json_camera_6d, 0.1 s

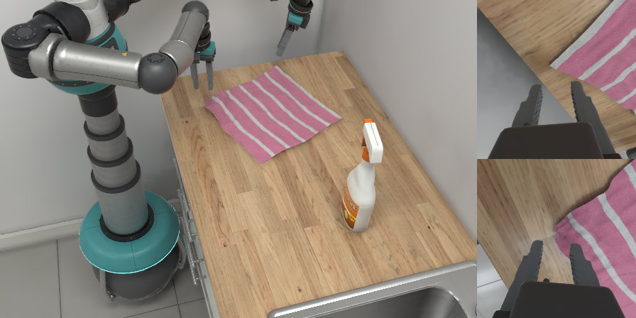R -100 -212 1528, 4 69 73, 99 9 -14, 30. L 130 -342 1651, -31 65 69, -16 68 -71, 32. Camera 1043, 1 -69 -73
{"right": {"position": [-0.100, -0.212, 1.528], "rotation": [0.164, -0.721, 0.673, 0.986, 0.090, -0.143], "gripper": 0.030}, "left": {"position": [0.130, -0.342, 1.651], "rotation": [0.938, 0.329, 0.109, -0.158, 0.685, -0.712], "gripper": 0.032}}

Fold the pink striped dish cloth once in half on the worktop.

{"right": {"position": [-0.099, -0.204, 1.537], "rotation": [0.163, -0.722, 0.672, 0.986, 0.090, -0.144], "gripper": 0.030}, "left": {"position": [0.127, -0.332, 1.662], "rotation": [0.938, 0.329, 0.109, -0.158, 0.685, -0.712], "gripper": 0.029}}
